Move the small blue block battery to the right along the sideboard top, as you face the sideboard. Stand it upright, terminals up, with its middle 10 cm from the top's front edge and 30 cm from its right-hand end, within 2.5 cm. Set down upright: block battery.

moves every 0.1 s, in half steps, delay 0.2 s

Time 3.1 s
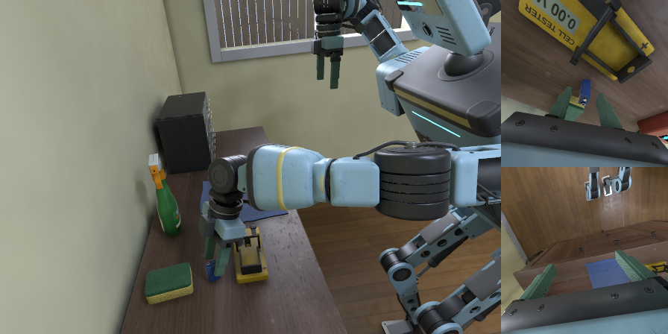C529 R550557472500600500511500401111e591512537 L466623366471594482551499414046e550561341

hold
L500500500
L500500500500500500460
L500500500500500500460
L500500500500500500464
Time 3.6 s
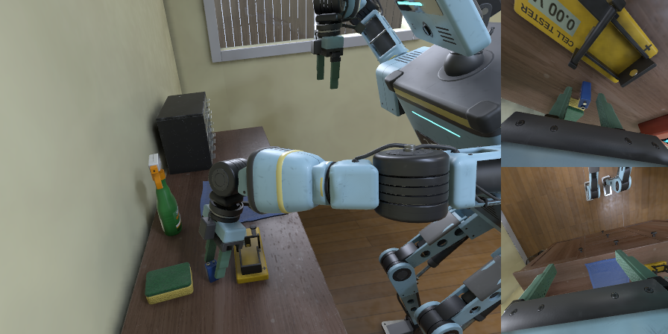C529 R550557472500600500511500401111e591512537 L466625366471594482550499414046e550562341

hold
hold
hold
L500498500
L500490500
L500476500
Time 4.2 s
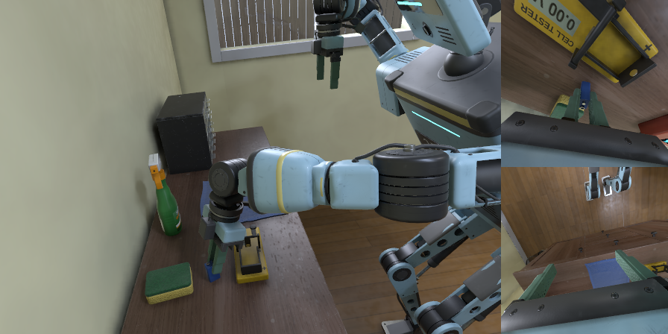C529 R550557472500600500511500401111e591512537 L466625366471594482550499414016e550562341

L502454503
L507434507
L521422522
L539422537
L556436552e517446485
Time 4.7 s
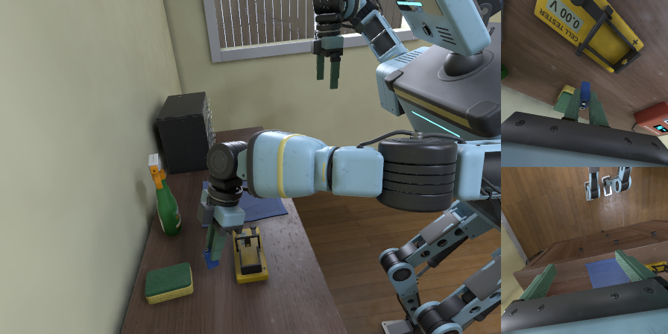C529 R550557472500600500511500401111e591512537 L467613367471594482550499414016e551557340

L569456566e517450489
L577478575e512464497
L581492577502500499500e506472506
L581506577
L580518575
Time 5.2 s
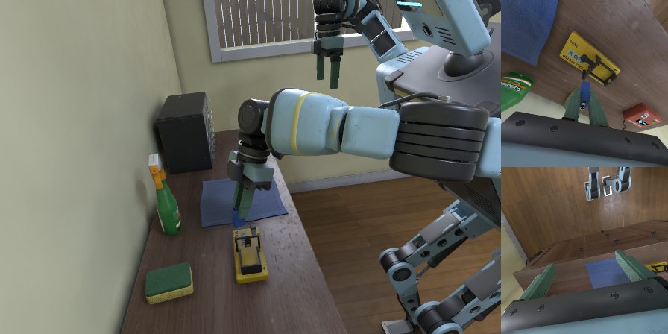C529 R550557472500600500511500401111e591512537 L485601383470594482550499414016e554544337

L571534569500502500500
L560552559
L541566540
L523566521
L510552508
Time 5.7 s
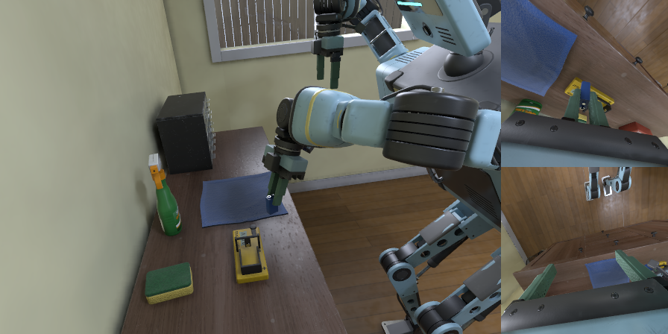C529 R550557472500600500511500401111e591512537 L504612402470594482550500413016e553544343

L504532502
L501514502
hold
hold
hold
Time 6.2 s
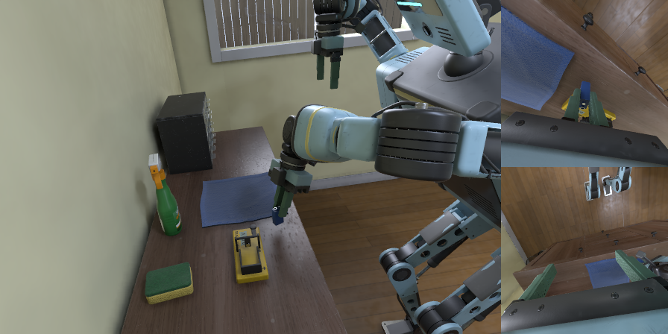C529 R550557472500600500511500401111e591512537 L506620403470594483550500413016e552548344

L499504498
L499512498
L499520498
L500524500500502500500
L500520500
L502514499e499500506
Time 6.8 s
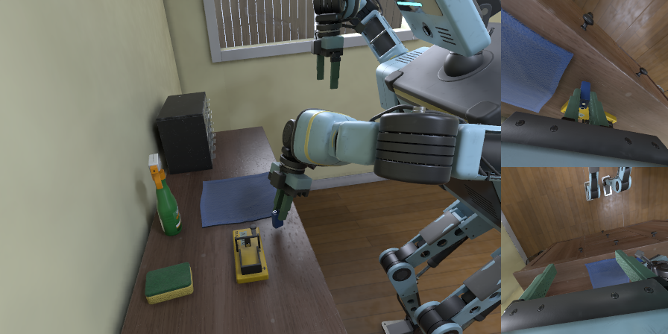C529 R550557472500600500511500401111e591512537 L505623403470594483550500413016e551550344

hold
L500504500
hold
hold
L500504500499500498520
hold
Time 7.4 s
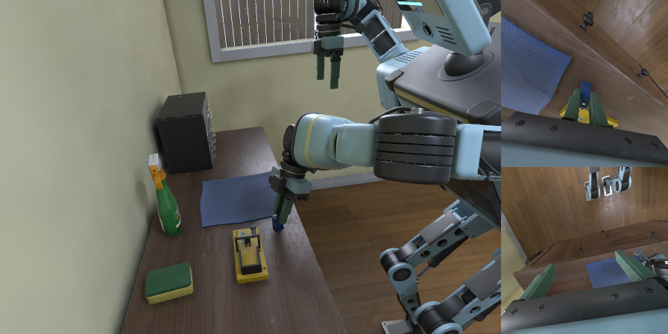C529 R550557472500600500511500401111e591512537 L506625403470594483549500413016e551550345

hold
hold
R502500503 L500494500500500500510
R505502508497502502500 L501486502
R513504518492504503500 L503470501500500500515
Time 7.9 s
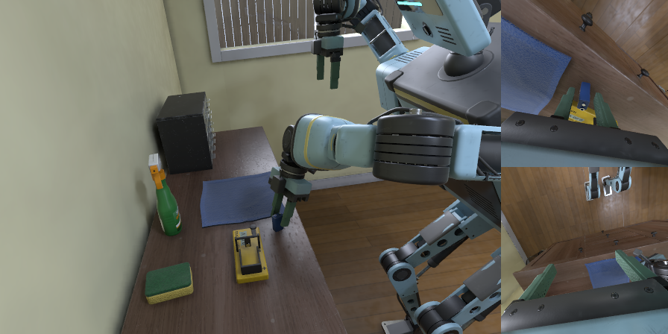C529 R550557472500600500511500401111e591512537 L506625403471594483549499413043e551550345

R521506530489504505500 L507450503
R528510541485506507500 L506434499500500500526
R533514553479508508500 L507426489
R533522562475508509500 L509432469500500500535
R528528565473506510500 L508444445
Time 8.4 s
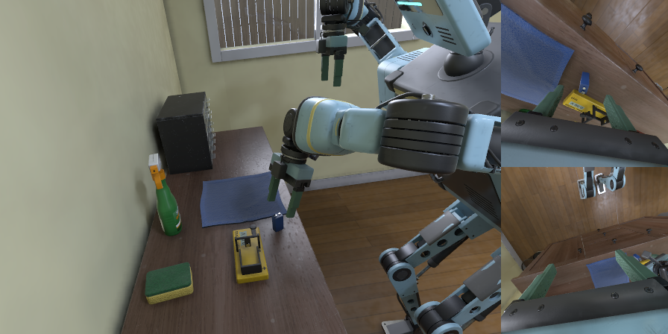C529 R555559479495599490507490401111e596520546 L507613403471594483549499413082e553545344

R522532562472506512500 L510456428
R509538553472502512500 L508468418
R499546548472500512500e494680509 L507476413e535482427
R484556536472496512500e487676487 L508480406
R472562522471490513500e491660470 L509482400
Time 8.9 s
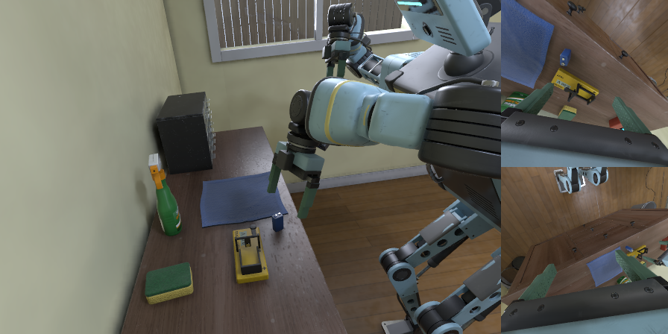C529 R560567496484592464505464407111e604562563 L509600385470594483549500413110e559538329

R459566502471484511500e499630465 L508486396
R452564480473480510500 L508486396
R452560452475476509500 L507484397
R457552430477474505500 L507486401
R467538412482474502500 L507488413
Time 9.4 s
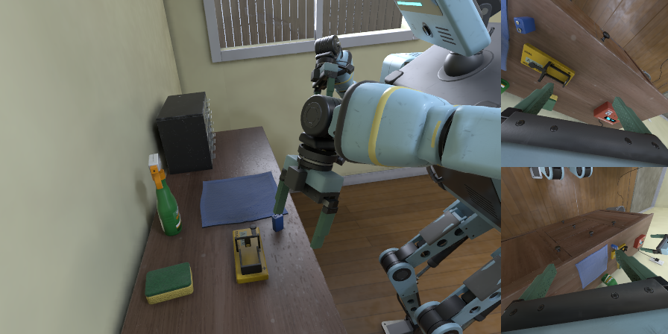C529 R551584496482576438522442422111e602601556 L511596358470594483549500413110e571537307

R480526399486476500500 L505490429
R493514394491478496500 L503492451
R502508393496482493489e426484480 L503496470
R506502393502486492500e404502456 L500498486
R506498393506488491479e392510435
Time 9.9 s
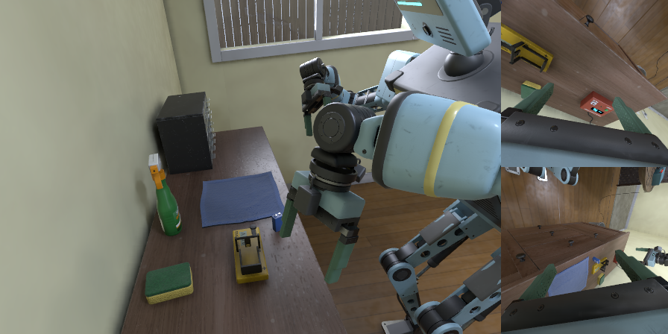C529 R545592471498567426537432437111e593604552 L513593339470594483549500413110e583540294

R500500394515492493500e383500422
R494504395520494495490 L500500500
R483510400526496496500
R470514406529498498489
R457520411534498502500e411456395
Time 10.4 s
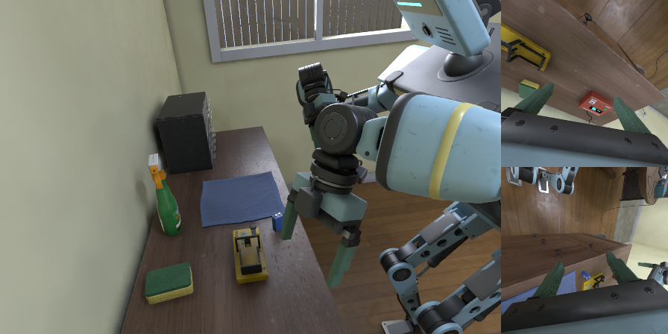C529 R544594442510575435539437433079e565604534 L513593338470594483549499413110e584541293

R448526417535498504489e425438405
R439530425536498506500e439426418 Le504492502
R433532433537498507490e448420417
R425532440536498508500e458416418
R422534447534500509500e470430413
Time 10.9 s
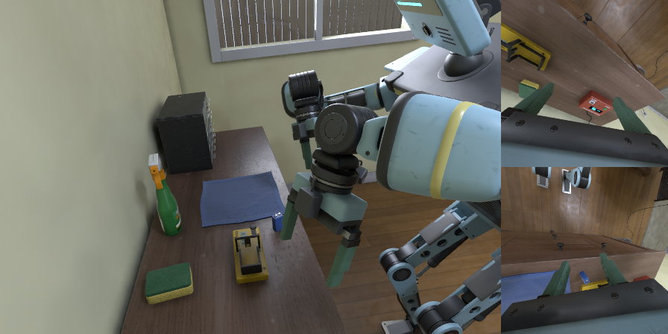C529 R531601420510592463542462418050e542591507 L513593338470594483549499413110e584540293

R426532452532500511500e480446411
R433530459530498510500e488450416
R443524469524498509500e495460430
R453516477516500507500e498474444
R467512485510500505500
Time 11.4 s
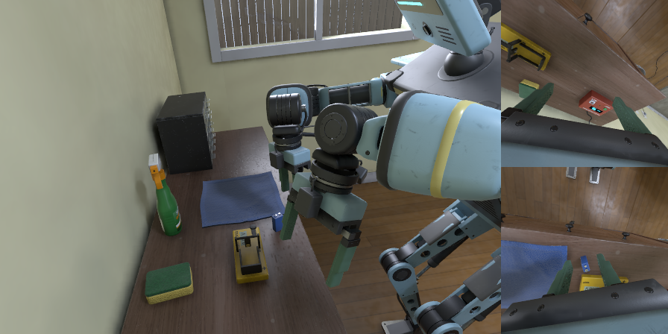C529 R513610406503600492546492412046e535574483 L513593338470594483549499413110e584539293

R479506492507500503500
R491504496
hold
hold
hold
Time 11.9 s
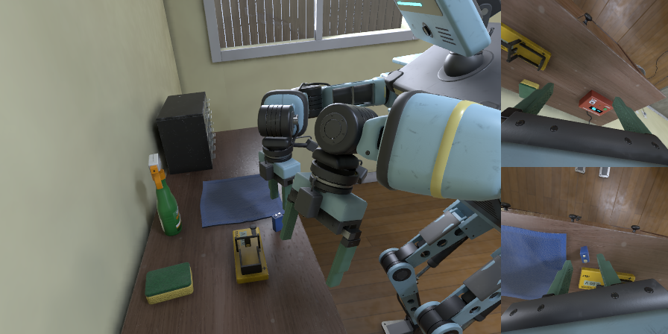C529 R507612403500600500547500412046e535570473 L513593338470594483549499413110e584539293

R493506497
R487516494
R483536492
R483554492501498502500
R491558494
R496548498
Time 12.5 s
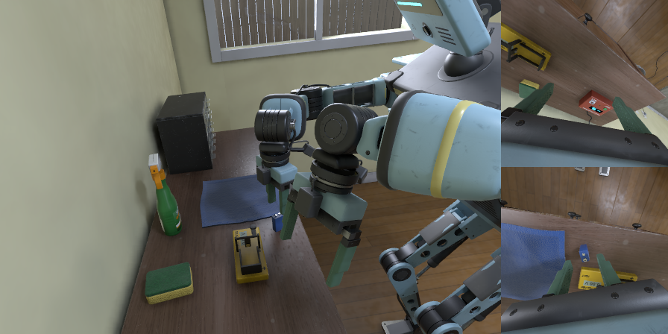C529 R504616402500600500547500412046e535572472 L513593338470594483549499413110e584539293

R500536500
R501524502
R501512502
hold
hold
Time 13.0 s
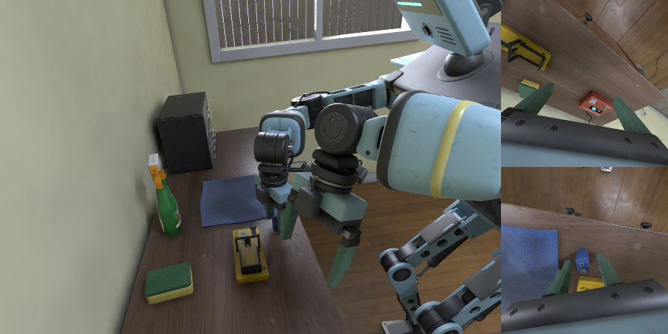C529 R503628402500600500548500412046e536578471 L513593338470594483549499413110e584539293

R500500500500500500460
R500500500500500500460
R500500500500500500460
R500500500500500500472
hold
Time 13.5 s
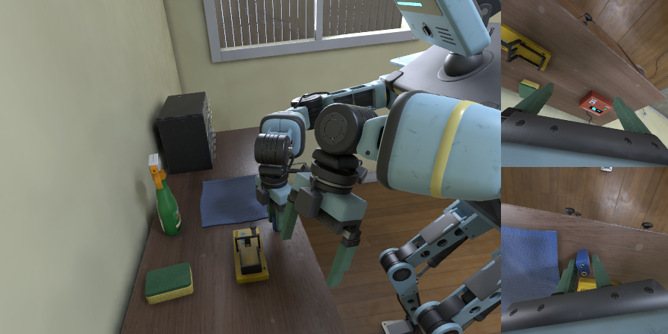C529 R503628402500600500548500412021e536578471 L513593338470594483549499413110e584539293

hold
R500498500
R500490500
R498478504
R495462515
R496452531
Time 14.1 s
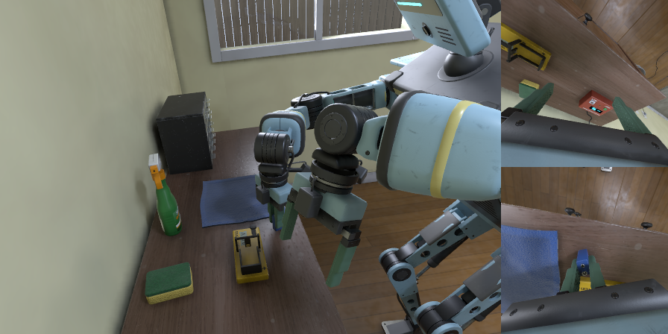C529 R503627402499600500548500412017e536577471 L513593338470594483549499413110e584539293

R491454557499502498500
R485466582499504498500
R478480598500506500500
R478490605502508499500
R481496606502508499500
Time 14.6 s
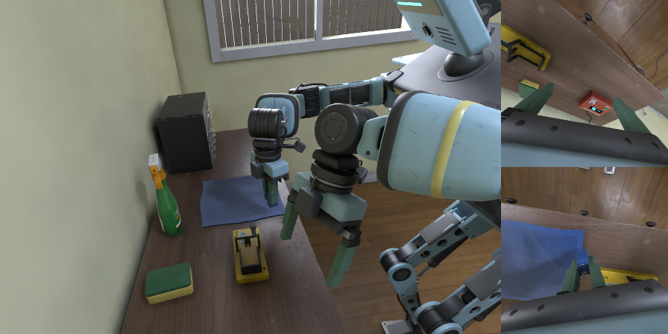C529 R500616416500600499546500411017e535572482 L513593338470594483549499413110e584539293

R481498606500508500500
R479500607500508500500
R479500607502508499500
R479500607502508499500
R480500604500508500500
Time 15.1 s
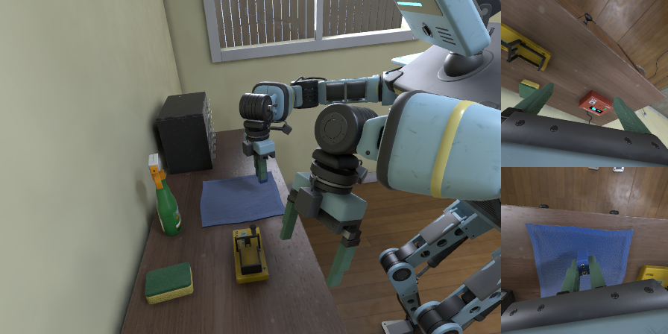C529 R495615445500600500539500408017e538572505 L513593338470594483549499413110e584539293

R480502604500508500500
R480500604500508500500
R479500607500508500500
R479500607502508499500
R479500607502508499500
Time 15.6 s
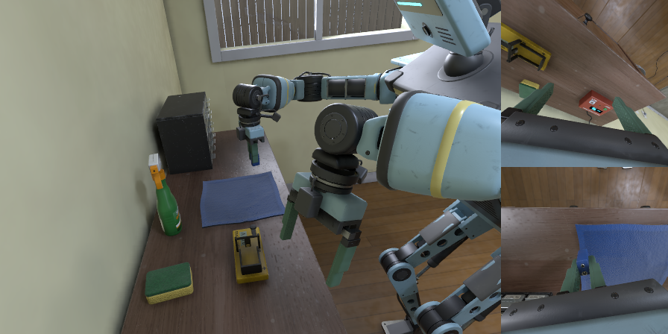C529 R489615474500600500532500405017e546573522 L513593338470594483549499413110e584539293

R480500604500508500500
R480506604500508500500
R480512600501508502500
R483522583
R489530561
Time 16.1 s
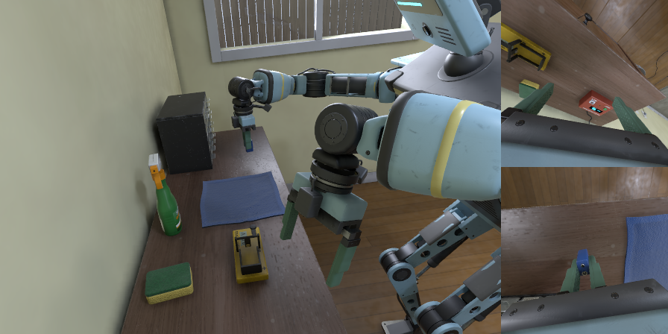C529 R484616503500600500525499403017e553572533 L513593338470594483549499413110e584539293

R493528537502502499500
R495522519
R497512507500500500500
hold
hold
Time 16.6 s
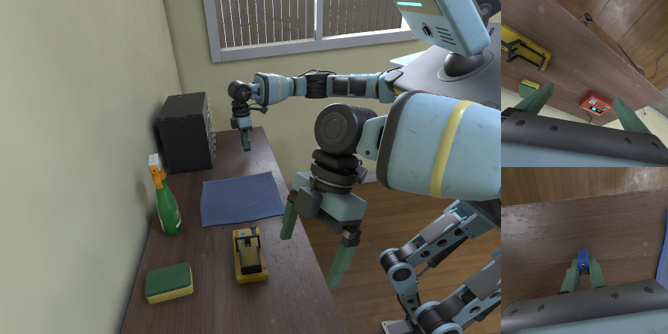C529 R482623515500600500523500403017e555574535 L513593338470594483549499413110e584539293

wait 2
R500504500
R500512500
R500520500
R502524499
R500520500
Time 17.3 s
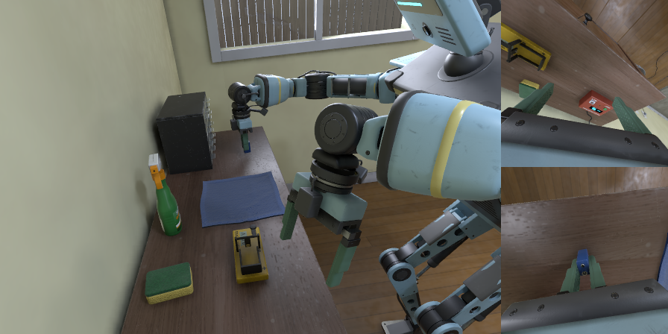C529 R481625515500600500523500403017e555575535 L513593338470594483549499413110e584539293

R500514500501500502500
hold
R502506499
hold
hold
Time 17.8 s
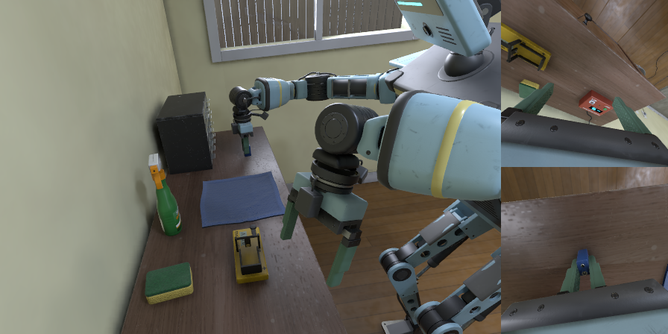C529 R482628515499600501523501403017e556576536 L513593338470594483549499413110e584539293

R500506500499500498520
hold
hold
hold
R500494500500500500510
R500486500
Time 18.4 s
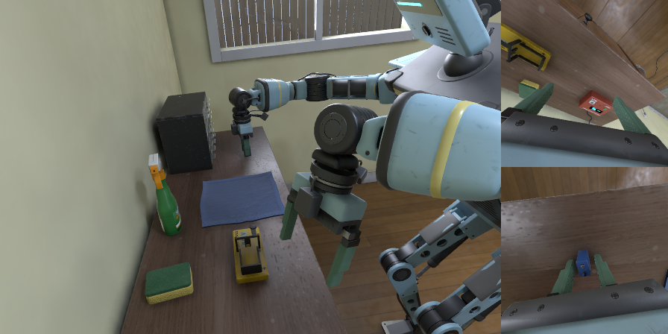C529 R481629515500600500523500403037e555576535 L513593338471594483549499413110e584539293

R500468500500500500515
R503448501
R507426500501500502526
R513412502
R518410503500500500534
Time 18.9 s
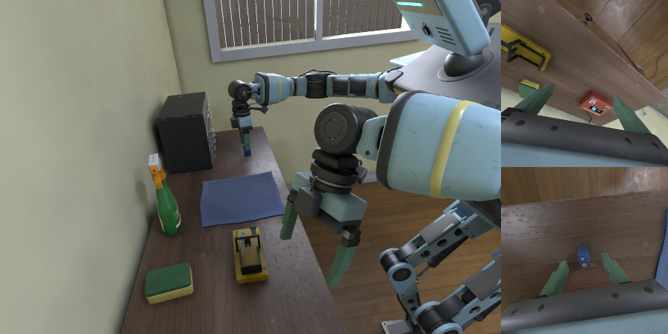C529 R482620515500600500523500403069e555574536 L513593338470594483549499413110e584539293

R518422503
R515444502
R510462501
R506480501
R503492501
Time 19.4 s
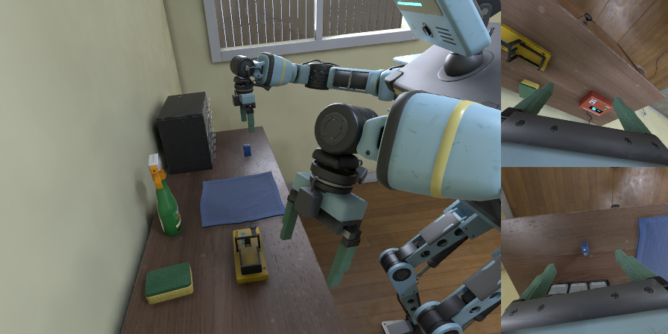C529 R486600515499600500524500403110e557566538 L513593338470594483549499413110e584539293

hold
hold
hold
hold
hold
